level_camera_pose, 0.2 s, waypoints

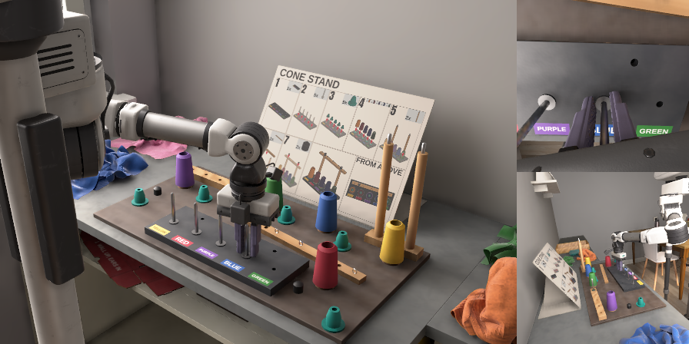R -14 639 997, 0 100 0, 91 0 -41, 19. Base. Camera 687, 0 43 90, 100 -1 0
R496660499500600500591500459019 B500500500

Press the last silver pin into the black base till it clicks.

R496658499
